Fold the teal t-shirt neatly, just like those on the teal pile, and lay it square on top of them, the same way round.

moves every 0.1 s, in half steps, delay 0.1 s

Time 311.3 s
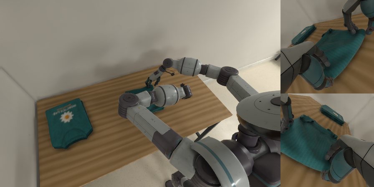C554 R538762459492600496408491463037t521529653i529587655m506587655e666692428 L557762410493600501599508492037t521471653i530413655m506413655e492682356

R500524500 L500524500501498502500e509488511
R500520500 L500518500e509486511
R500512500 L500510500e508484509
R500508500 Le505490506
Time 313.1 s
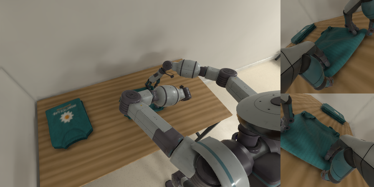C554 R538767458491600497408491463037t521529653i529587655m506587654e665695427 L557767410492600501599509493037t521471653i530413655m506413654e494678359

R498512501 L498514501
L500510500
hold
Ri501501500
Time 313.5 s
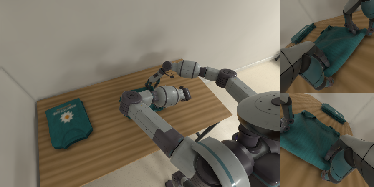C554 R538768458491600497408490463036t521529653i529586655m506586655e665696427 L557769410491600501599509493036t521471653i530414655m506414654e495679359

Rm500501500 L498506501m499499501
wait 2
R500508500i500502500 Li500499500
hold
Lm500498501
Li500498500
R500508500
Ri500501501
R500508500500498497500
hold
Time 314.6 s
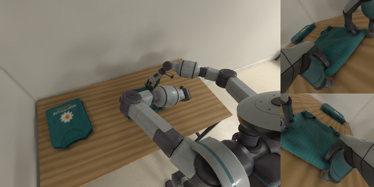C554 R538768458491600497408490463037t521529653i530587654m506587654e665697427 L557769410491600501599509493037t521471653i530413654m505414654e495679359

Lm501498501
Rt500501500i500499500 Lt500499500m500499501
R497510500t500505500i500495500m500496500 L497506500t500496500i500503500m500504500
R496510498i500495500 L494506500t500495500i500504500
R495508497t500505500i500495500m500496500 L493506501m500504500
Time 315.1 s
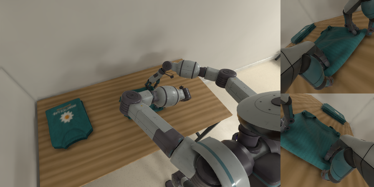C554 R537768458491600497408491462033t521532653i530584655m506585654e664696427 L557769410491600501599509493034t522469653i530415654m506415654e495679359

R495508497t500504500i500494500m500496500 L493506501t500496500i500503500m500504500
R493510498t500504500m500496501 L493506501t500496500i500503501m500504501
R493510498t500504500i500494500m500496501 L493508501i500503501
R495510497t500505500i500494500m500496501 L493508501t500496500i500503500m500504500
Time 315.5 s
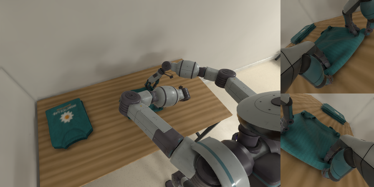C554 R536768458491600497408491462024t522536653i530579655m506580654e663697427 L555769410491600501599509493024t522464653i530420654m506420654e494679358

R496510498t500505500i500494500m500495500 L493506501t500496500i500505500m500505500
R493510498t500506500i500493500m500494500 L493506501t500495500i500505500
R493510498t500507499i500492499m500494499 L493508501t500495500m500504501
R495510497t500508499i500492499m500494499 L492508499t499495500i500505500m500504500
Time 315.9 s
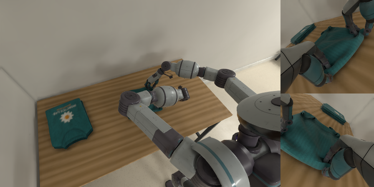C554 R535768457491600497408491462015t521539654i530574656m506575655e663697427 L554768410491600501599509493016t522461654i530425655m506425654e493679357

R496510498t500507499i500492499m500495500 L492508499t499494499i500505500m500504500
R496510498i500498499m500495500 L493508501t499494499i500505500m500504500
R496510498t500501499m500495500 L493506501t499493500i500505500m500504501
R496510498m500494499 Lt500498500i500506500m500504501
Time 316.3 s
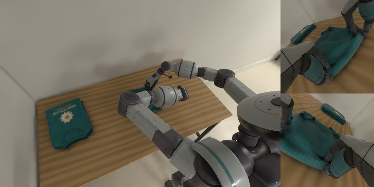C554 R534768457491600497408491462008t521542654i530570655m506570655e662696426 L553768410491600501599509493008t522458654i530430655m506429654e492678356

R497508500m500494499 Li500506500m500505500
Rt501505499i500498499m500498499 Li500507499m500506499
Rt502518495i500491497m500496498 Lt500490497i500504498m500502499
Rt503530489i499483493m501492495 Lt501476493i499511495m500505497
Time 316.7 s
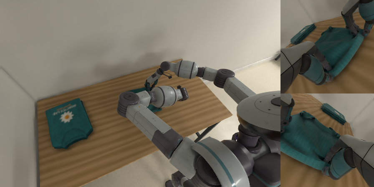C554 R533768457492600497408491462007t521540654i530569654m506567655e661696426 L552768410491600501599509493007t522461655i530435655m506433655e492678356

Rt504535485i499479491m501489494 Lt503465487i499519491m501509495
Rt504533486 Lt503461484i499523489m501511494
hold
Rm501490495
hold
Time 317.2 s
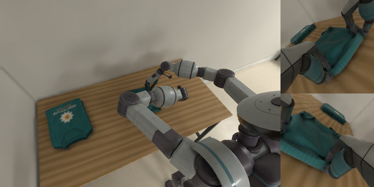C554 R534768457492600497408491462002t522545653i528569654m506566654e661696426 L552768410491600501599509493003t522457654i529434655m506433654e492678356

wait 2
Rm500489495 L499506498
R497502500 L496500498e498488501
R493492498i501479491 L495492497e502474506
R489480496500502500500 L489480496e498456504
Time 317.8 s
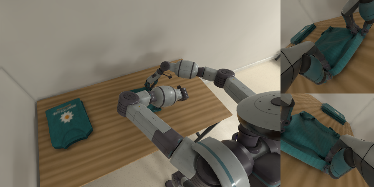C554 R533767457492600497408491462002t522545653i528569654m505566654e661696427 L552768410491600501599509493003t522456654i529434655m506433654e492677356

R484468493498502501500i500478491 L486468493500502500500e492454497
R481458490t503533486 L481458490501504502500
R477454488i495480491 L480454488
R474454488498500501500m502489495 L474454488501502502500e476464478
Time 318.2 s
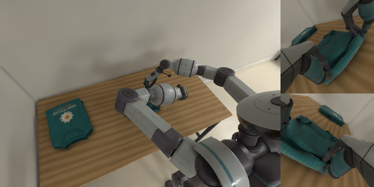C554 R530760455491600496408491463000t523546653i536565654m505566654e660693427 L549761409491600502599510491003t522456654i529434655m506433654e490669355

R474456488t503533486 L474456488500504500500e483446483
R474456488497500500500i498479490 L472456489498504501500e483430483
R474454488497502500500 L474454488e483438480
R471454488 L473454487501502502500e479458473
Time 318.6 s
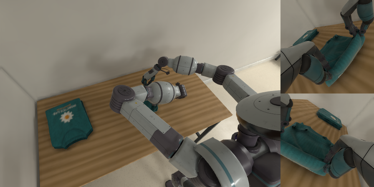C554 R525751453491599495408490463000t521547652i530567654m506565654e657690428 L543752406490599503599510489003t522456654i528434655m506433654e485659351

R471456488498502501500 L473458487501502502500e477468470
R470458486 L471458488501504502500
R471460488498500501500 L473460487
R472460489498500501500 L474460488500502503500
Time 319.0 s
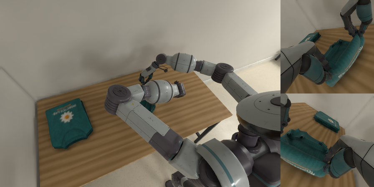C554 R519742450491599494407489464000t522547652i531567654m507565654e653685428 L538743404489599504599511487003t522456654i528434655m506433654e481651345

R478466490497500500500e482478500 L477466488500502503500
R484476490497500500500 L482474492
R489482496 L488482495500502500500
R493492498 L495492497
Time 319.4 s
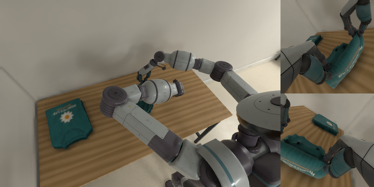C554 R515736448490599492407488465000t522547652i531567654m507565654e649681429 L533736402488599504598512486003t522456654i528434655m506433654e477646339

hold
hold
hold
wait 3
R500496500 L500496500
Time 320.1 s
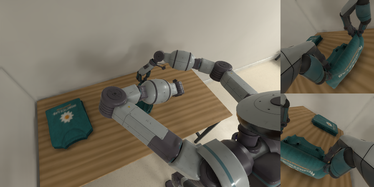C554 R514735448490599492407488465000t522547652i531567654m507565654e648681428 L533735401489599504598512485003t522456654i528434655m506433654e476646338

R500484500e498524491 L501484502e490532488
R498464501501500502500e492536478 L500466503503500500500e482558476
R498448501e487528469 L498452501e484558469
R497432500503500500500e480506467 L497438500503500500500e494524471
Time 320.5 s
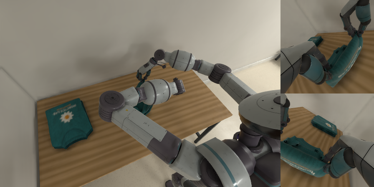C554 R514730449489599493407487465000t522547652i531567654m507565654e648685427 L533730402488599505598512485003t522456654i528434655m506433654e474652336

R500438497e480494467 L499444498e502494477
R502448499e481482469 L502450499501500502500e506474482
R501452502502500499500e481474469 L503452500501500502500e510468484
R500456503e480470467 L501456502e510468481
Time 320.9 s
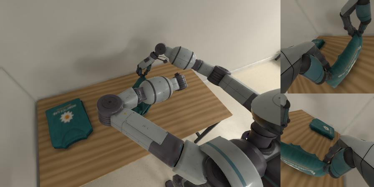C554 R514717449489599494407488465000t522547652i531567654m507565654e644684420 L533718402488599506598513486003t522456654i528434655m506433654e474652331

R499454498e480468464 L500458500e512468480
R499460498e478466461 L500460497e512474477
R500462497e475468455 L500460497e513478476
R502474499e470470449 L500472497e516486473
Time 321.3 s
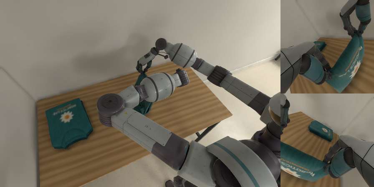C554 R514708449489599494407488465000t522547652i531567654m507565654e640677413 L533709402488599507598513486003t522456654i528434655m506433654e476645327

R500494497499500498500e465472443 L502488499499500498500e521486472
R500516497496500498500e469494455 L502508499496500498500e514498483
R500520497e483508477 L499514498e506506492
hold
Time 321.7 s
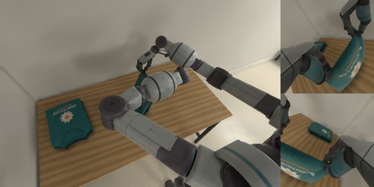C554 R514706448489599492407487465000t522547652i531567654m507565654e633672403 L533707402489599505598512486003t522456654i528434655m506433654e480641322

hold
R498480504
hold
hold
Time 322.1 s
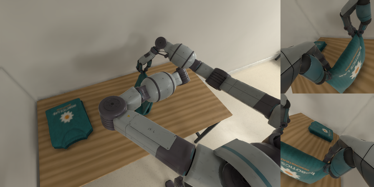C554 R514708449490599492407488465000t522547652i531567654m507565654e632673402 L533708402489599504598512486003t522456654i528434655m506433654e479643322

L500496500
hold
hold
hold
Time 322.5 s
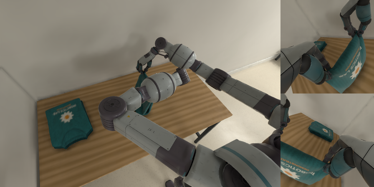C554 R514708448490599492407488465000t522547652i531567654m507565654e633674402 L533708402489599505598512486003t522456654i528434655m506433654e479643322

hold
hold
hold
hold
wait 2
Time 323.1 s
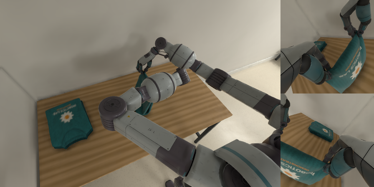C554 R514708448490599492407488465000t522547652i531567654m507565654e633674402 L533708402489599505598512486003t522456654i528434655m506433654e479643322

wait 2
R503492500500502500500 L499492498500502500500e497486497
R507484499500504500500 L499484496e495474497
R512476498500508500500 L496476493501504502500e492464494
R516476497498510501500 L497476490501506502500e491462489
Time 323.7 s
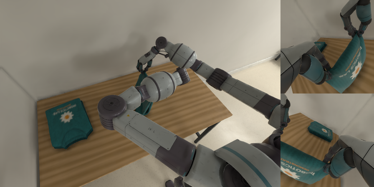C554 R515706448490599493407488467000t522547652i531567654m507565654e634674403 L532706401489599505598512485003t522456654i528434655m506433654e479641322

R519474494500514503500 L494472487501506502500e490450488
R522470495500516503500 L494470487501508502500e490438485
R526474494498518504500 L491470484501510502500e490436482
R528470492498520504500 L491468484501510502500i500524489e489434478
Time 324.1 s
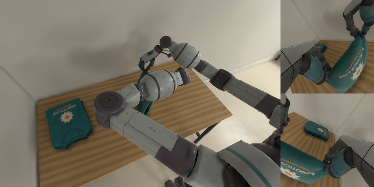C554 R519701447488599493404486477000t522547652i531567654m507565654e641677404 L531701399487599507597514479003t522456654i528433655m506433654e477631320

R533468490498522504500 L489468481501510502500e488432474
R535466489497524505500 L487468482501512502500e490436469
R538470486497526505500 L487468482501514502500e487454464
R535468486498526504500 L486468483501514502500e485470460
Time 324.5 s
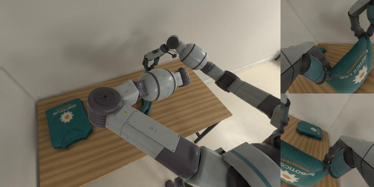C554 R525694445483598494402483493000t521547652i531567654m507565654e653681406 L529695395487599509595515472003t523456654i531434655m506433654e475618315

R535470483498526504500 L486468483501512502500
R535472483498526504500 L485472486501512502500
R537470482498524504500 L485468489504514502500
R536472480497524505500 L487470488504514502500t502463484
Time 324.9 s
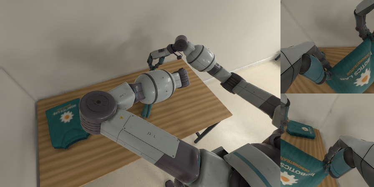C554 R532688442480598497403480512000t521547652i531567654m507565654e664685406 L526688392487598512592517463003t524456654i531433655m506433654e472613307

R537474479497526505500 L488472489503512503500
R535472476498526504500 L488474489503512503500
R536474477498526504500 L488476492503514503500
R533478477498526504500 L488476495501514502500e487488461
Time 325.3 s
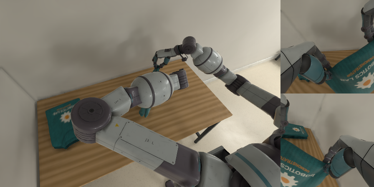C554 R540682438476597500407477529000t521547652i531567654m507566654e673688404 L523683390486598515587519455002t524456654i531433655m506433654e468611299

R533482474498526504500 L488478495501514502500e489490462
R533480471498526504500 L489480496504512502500e489494462
R533480471498526504500m500488494 L489480496504512502500e490496461
R532484470498524504500 L490484498503514503500
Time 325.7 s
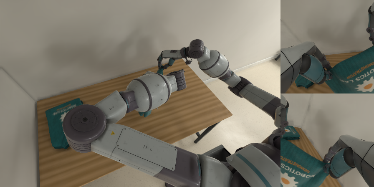C554 R547678433472596503415474547000t521547652i531567654m507566654e680692403 L521678390486597519583522448002t524456654i531433655m506433654e466610291

R531488468498524504500 L490488498501514502500
R529490470498526501500 L492490499504514502500e490514467
R528490468498526501500 L491488502504512502500e488516468
R527492467498526504500 L493492501504514502500
